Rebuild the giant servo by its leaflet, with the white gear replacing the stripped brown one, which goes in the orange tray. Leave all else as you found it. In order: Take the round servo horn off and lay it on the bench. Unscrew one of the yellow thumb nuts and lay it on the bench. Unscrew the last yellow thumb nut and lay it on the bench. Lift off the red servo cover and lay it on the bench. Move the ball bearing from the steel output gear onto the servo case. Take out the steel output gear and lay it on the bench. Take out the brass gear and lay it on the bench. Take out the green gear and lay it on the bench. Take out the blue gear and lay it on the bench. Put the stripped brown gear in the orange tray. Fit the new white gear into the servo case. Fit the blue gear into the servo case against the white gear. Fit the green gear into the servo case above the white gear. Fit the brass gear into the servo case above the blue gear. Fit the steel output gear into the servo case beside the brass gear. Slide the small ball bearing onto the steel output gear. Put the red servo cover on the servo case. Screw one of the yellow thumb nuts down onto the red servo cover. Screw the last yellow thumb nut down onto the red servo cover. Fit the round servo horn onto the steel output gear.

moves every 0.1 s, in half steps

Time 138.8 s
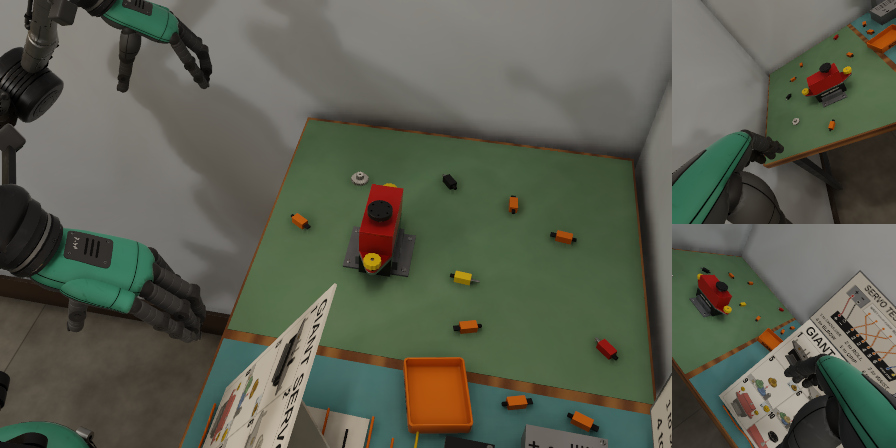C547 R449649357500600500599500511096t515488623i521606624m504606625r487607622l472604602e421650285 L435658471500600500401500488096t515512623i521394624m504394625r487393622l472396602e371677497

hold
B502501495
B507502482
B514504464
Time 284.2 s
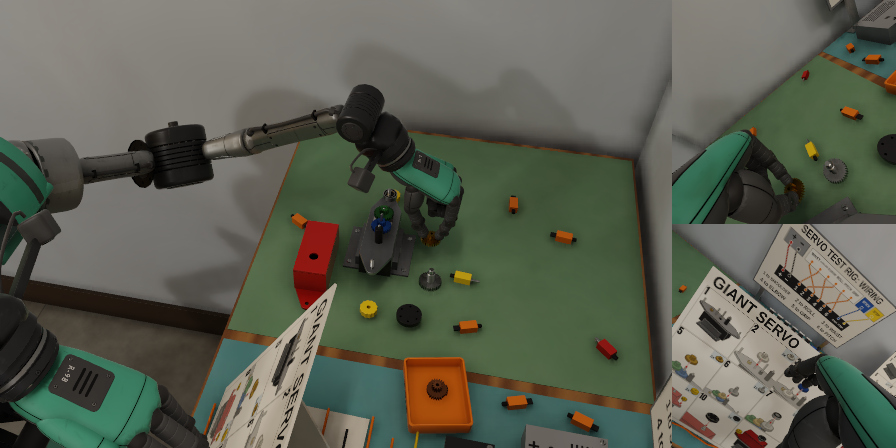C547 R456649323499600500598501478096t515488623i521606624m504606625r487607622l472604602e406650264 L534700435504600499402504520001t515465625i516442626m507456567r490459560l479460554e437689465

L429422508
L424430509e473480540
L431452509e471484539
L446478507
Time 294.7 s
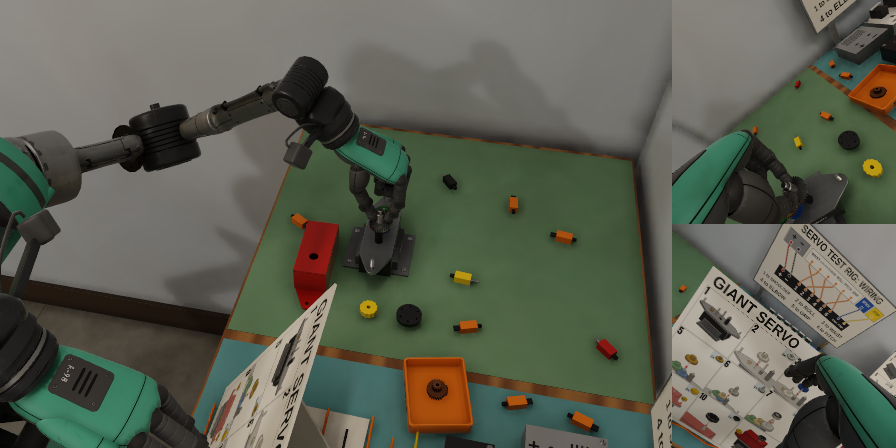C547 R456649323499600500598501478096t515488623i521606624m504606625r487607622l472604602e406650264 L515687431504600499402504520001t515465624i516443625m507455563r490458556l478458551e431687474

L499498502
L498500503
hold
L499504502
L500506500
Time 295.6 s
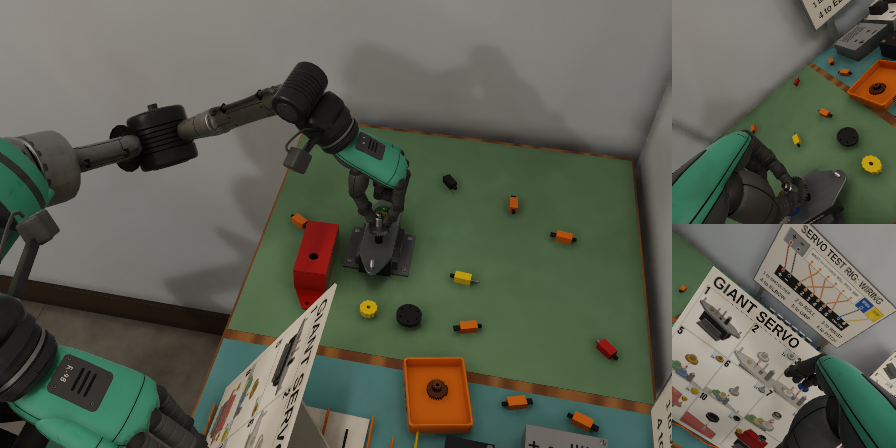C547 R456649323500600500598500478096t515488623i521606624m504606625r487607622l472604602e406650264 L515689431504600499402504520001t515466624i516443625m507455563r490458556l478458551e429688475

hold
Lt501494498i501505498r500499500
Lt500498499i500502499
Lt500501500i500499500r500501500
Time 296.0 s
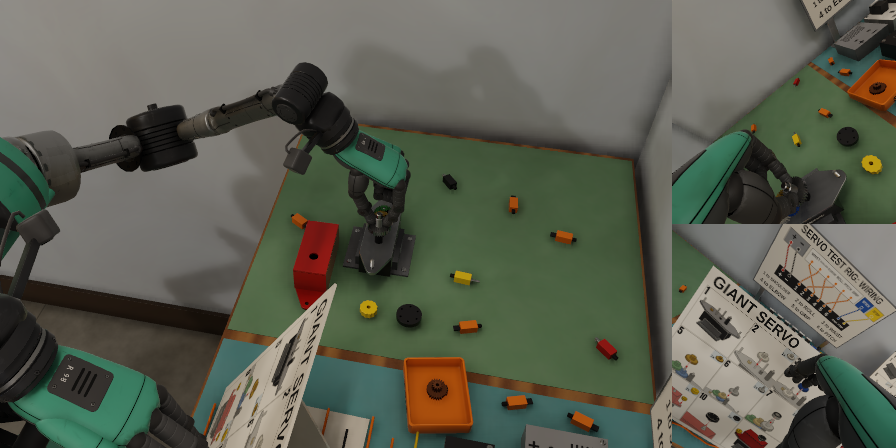C547 R456649323499600500598500478096t515488623i521606624m504606625r487607622l472604602e406650264 L515689432504600499402504520002t515466624i516443625m507455563r490457556l478458551e429688475

Lt500501500r500501500
Lt500502500i500498500
Lt500503500i499497500
hold
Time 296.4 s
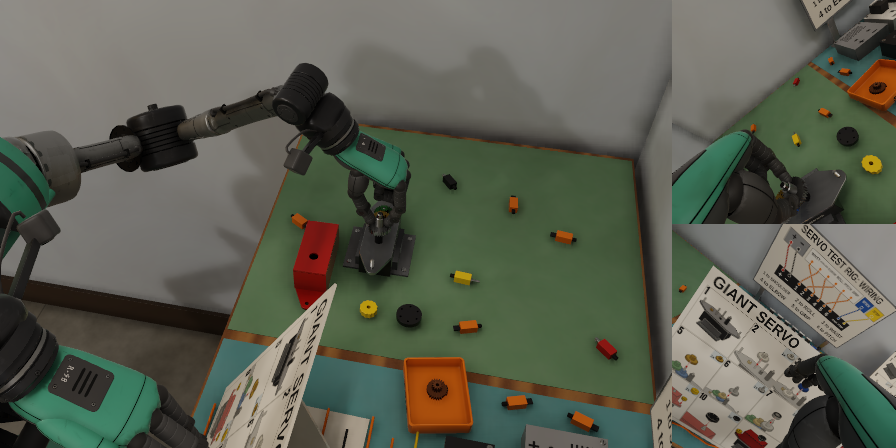C547 R456649323499600500598501478096t515488623i521606624m504606625r487607622l472604602e406650264 L515689432504600499402504520005t514468624i516441625m507455563r490458556l478458551e429688475

hold
L500498500t500504500i499495500m500500501
L500476500t501509500i500491500m500500502r500502503l500501501
L499456502m499501507r500501506l501502505
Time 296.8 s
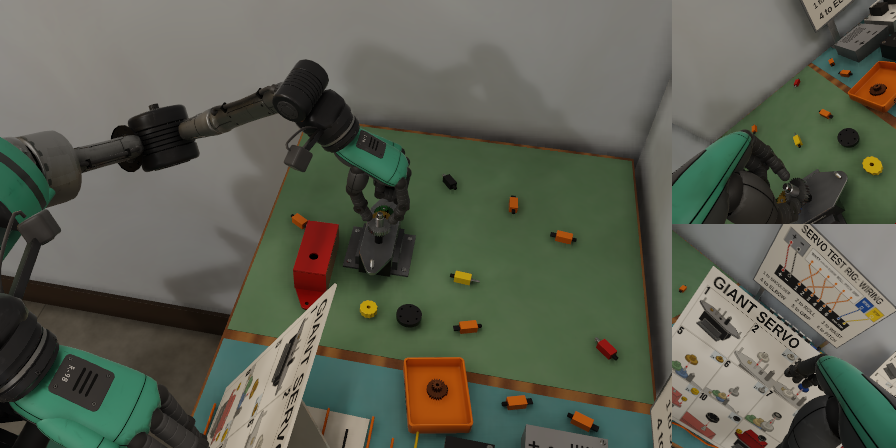C547 R456649323499600500598501478096t515488623i521606624m504606625r487607622l472604602e406650264 L515687432504600499402504520015t515475624i515434625m507455564r491460558l478459552e430688474

L502452513t501504500m499501505l500502504
L505466529m500500506r500500503l500500504
L511490554m500500502r500500502l500501504
L515510575i499499500m500500502r500500502l501501504
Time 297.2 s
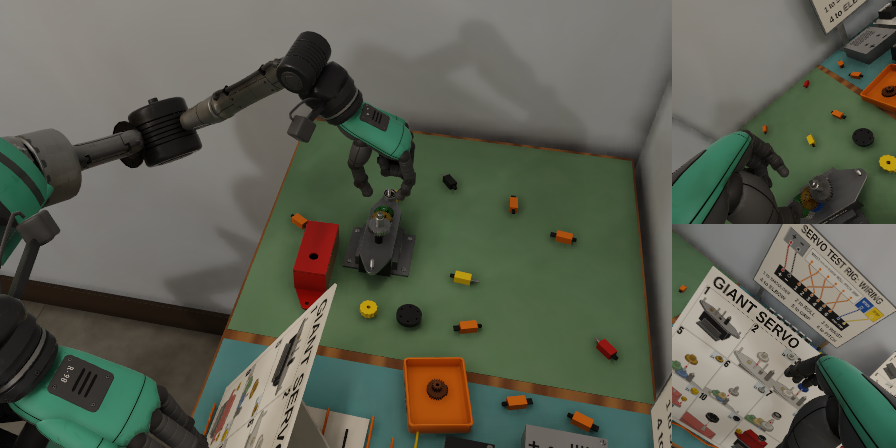C547 R456649322499600500598500478096t515488623i521606624m504606625r487607622l472604602e406650264 L516682439504600499402504520018t515477624i516431625m506456570r491460563l478461558e431685474

L515530582m500500502
L516542578r499500502
L512548557m500500502r499500502
L507544537m500500502r500500502
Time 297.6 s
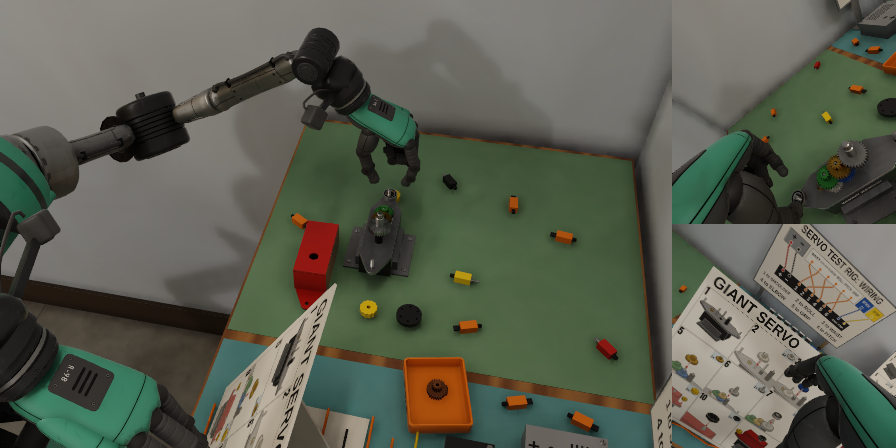C547 R456649323499600500598500478096t515488623i521606624m504606625r487607622l472604602e406650264 L519689452504600499402504520019t515477624i515430625m506456572r490460565l479461559e425686479

L501532517
L500516507
Lm500500501
hold
L499500497
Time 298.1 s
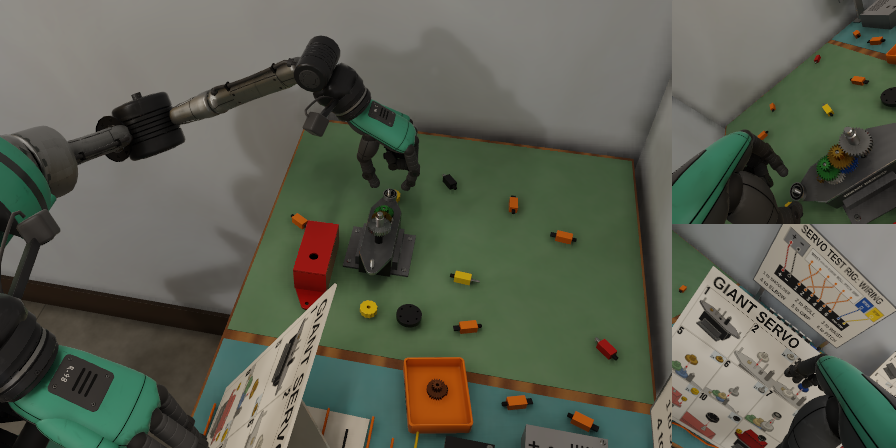C547 R456649323499600500598500478096t515488623i521606624m504606625r487607622l472604602e406650264 L519694455504600499402504520019t515477624i515430625m507457574r490460566l479461559e423687480

hold
hold
hold
L502504501
L503510499
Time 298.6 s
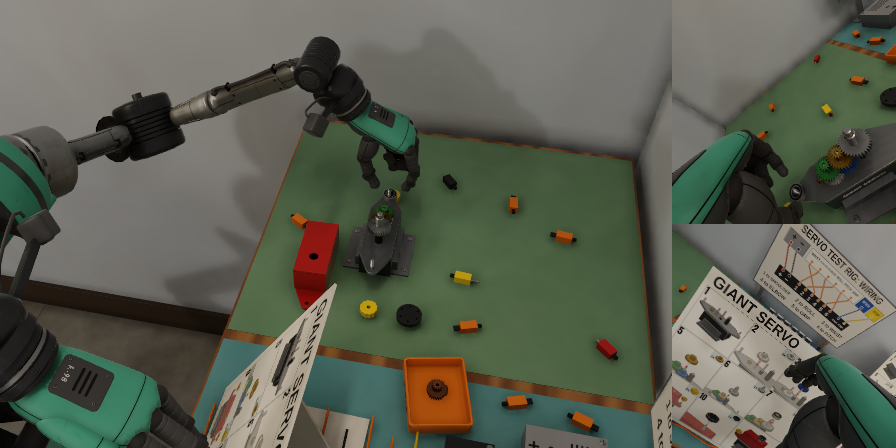C547 R456649323499600500598500478096t515488623i521606624m504606625r487607622l472604602e406650264 L520694454504600499402504520019t515477624i515430625m507457574r490460566l479461559e423687480

L503514499
L500514500
L500514500
L500514500
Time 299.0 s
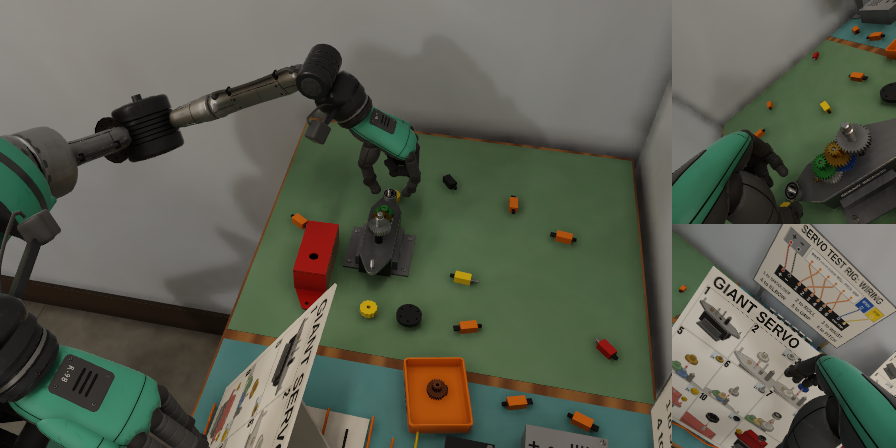C547 R456649323499600500598501478096t515488623i521606624m504606625r487607622l472604602e406650264 L520697454504600499402504520019t515477624i515430625m507457574r490460566l479461559e422688481

hold
L497502501
hold
Lt499497500i500504500
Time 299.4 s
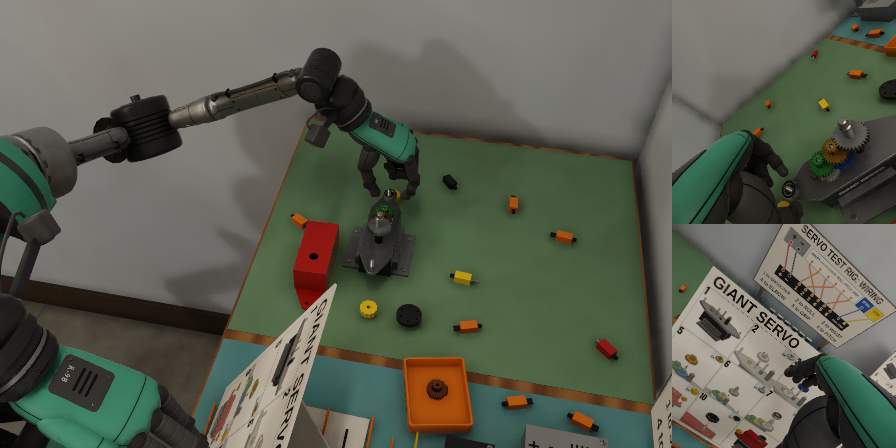C547 R456649323499600500598501478096t515488623i521606624m504606625r487607622l472604602e406650264 L520698454504600499402504520019t515477624i515430625m507457574r490460566l479461559e422688481

L500500500
Lt499497500i500504500
Lt500497500i500504500
Li500504500
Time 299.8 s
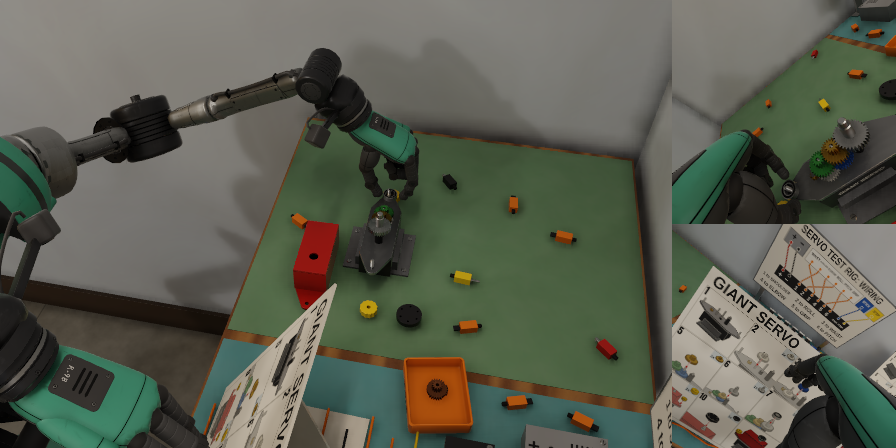C547 R456649323499600500598501478096t515488623i521606624m504606625r487607622l472604602e406650264 L520698454504600499402504520013t515473624i515434625m507457574r490460566l479461559e422688481

Lt500497500i500504500
Li500505500
Lt500497500i500503500
Li501503499
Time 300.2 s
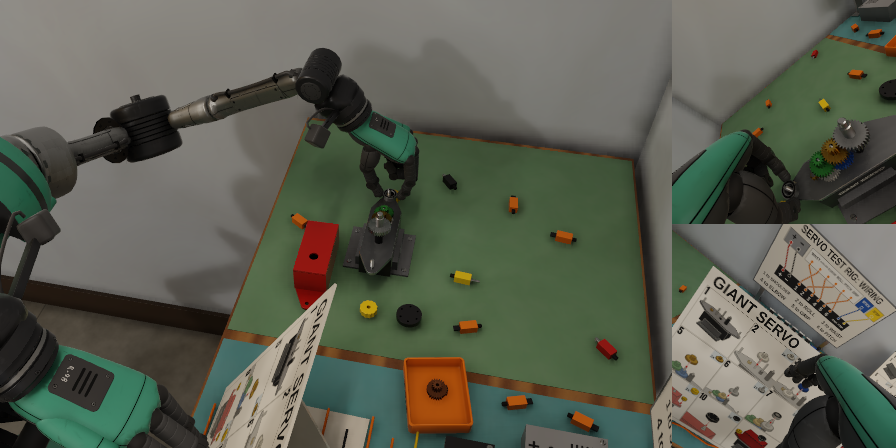C547 R456649323499600500598501478096t515488623i521606624m504606625r487607622l472604602e406650264 L520698454504600499402504520010t515472624i515437626m507457574r490460566l479461559e422688481

Lt501494499i501506498m500500497r500500497l500500498
hold
Lt501492498i501507498m500500497r500500497l501500497
Lm500500497r500500497
